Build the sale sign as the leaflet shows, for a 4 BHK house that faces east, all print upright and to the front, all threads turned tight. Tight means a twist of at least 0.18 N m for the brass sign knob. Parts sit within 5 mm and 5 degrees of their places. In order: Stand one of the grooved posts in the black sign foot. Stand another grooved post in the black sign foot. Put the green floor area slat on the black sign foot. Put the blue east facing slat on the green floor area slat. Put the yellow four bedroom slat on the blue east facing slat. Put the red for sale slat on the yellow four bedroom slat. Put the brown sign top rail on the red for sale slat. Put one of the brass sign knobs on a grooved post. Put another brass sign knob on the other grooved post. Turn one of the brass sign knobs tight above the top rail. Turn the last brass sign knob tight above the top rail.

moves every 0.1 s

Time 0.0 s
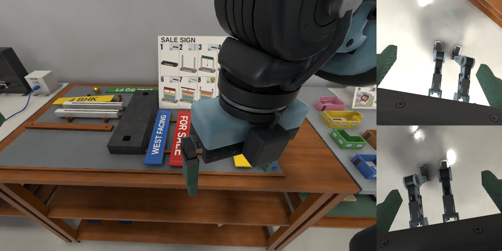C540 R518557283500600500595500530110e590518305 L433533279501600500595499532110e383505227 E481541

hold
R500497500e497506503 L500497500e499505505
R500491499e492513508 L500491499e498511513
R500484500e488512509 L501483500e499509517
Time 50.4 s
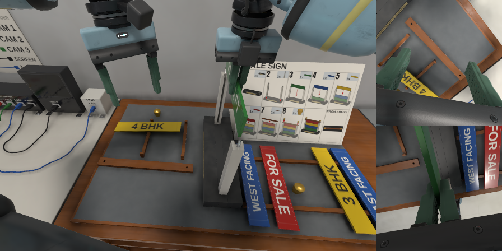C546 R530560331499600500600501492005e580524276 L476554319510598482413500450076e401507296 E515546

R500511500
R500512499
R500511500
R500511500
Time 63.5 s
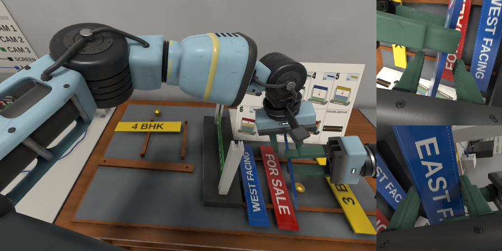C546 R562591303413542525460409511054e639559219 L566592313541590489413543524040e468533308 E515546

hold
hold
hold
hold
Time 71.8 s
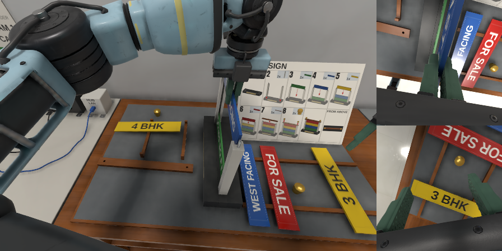C546 R597577293482598490451500587076e636534229 L529572336500600501600500493005e458528310 E515546

L500535501
L500544501
L500549501
L500547500
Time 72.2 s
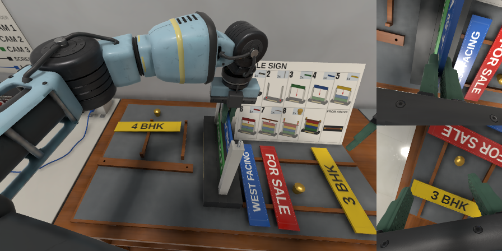C546 R597577293482598490451500587076e636534229 L529592337500600501600500493005e457537312 E515546

L500541499
L500532500
L500524500
L500516500
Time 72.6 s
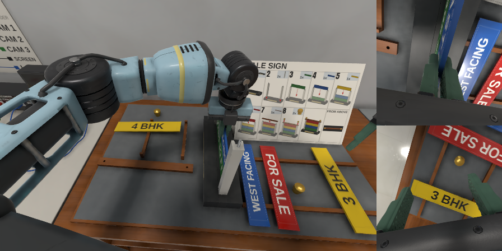C546 R597577293482598490451500587076e636534229 L529605337500600501600500493005e457545312 E515546

L500510500
hold
L500501500500500500529
hold
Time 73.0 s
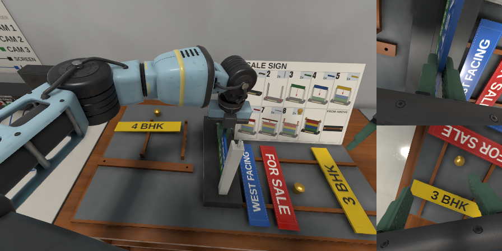C546 R597577293482598490451500587076e636534229 L529607337500600501600500493016e457546312 E515546

hold
L500500500
hold
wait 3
L500493500
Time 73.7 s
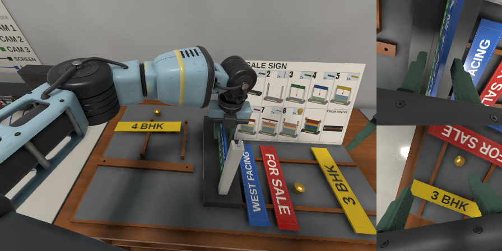C546 R597577293482598490451500587076e636534229 L529607337500600501600500493034e457546312 E515546

L500485500
L500471500e500481500
L500459500
L500447500
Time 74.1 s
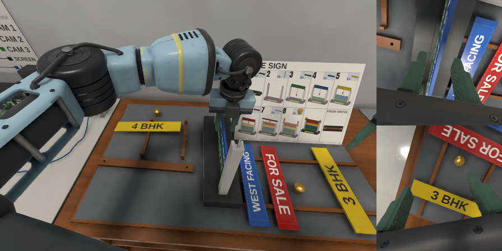C546 R597577293482598490451500587076e636534229 L529595337500600501600500493034e456539312 E515546

L499443500
L497445502500498500500
L494454504500495500507
L486475509499489500500
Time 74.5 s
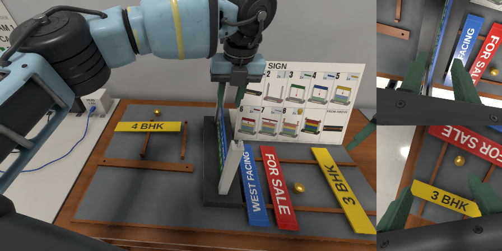C546 R597577293482598490451500587076e636534229 L528572338501600501600499497041e456528311 E515546

L477497514499482500510
L467519519499476499500
L461533523499472499510
L459539524498470499500
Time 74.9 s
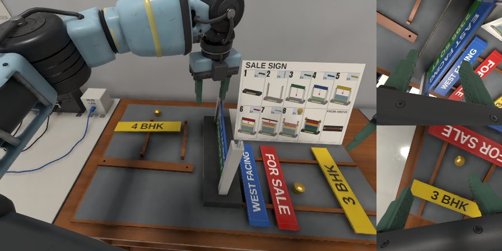C546 R597577293482598490451500587076e636534229 L515578345502600500595499530061e445531313 E515546

L460539524499469498510
L460540524499469499500
L459540524499470499500
L459539524499470498500
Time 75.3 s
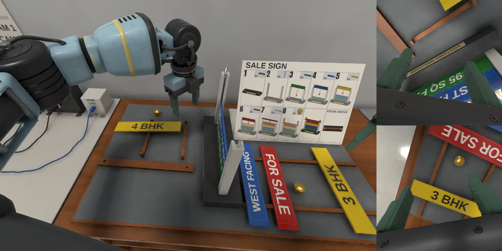C546 R597577293482598490451500587076e636534229 L498595356504600499572498570071e431541314 E515546

L459539524499470498500e476516498
L459540524498470499500
L460539524499470499500
L465535521499473499500
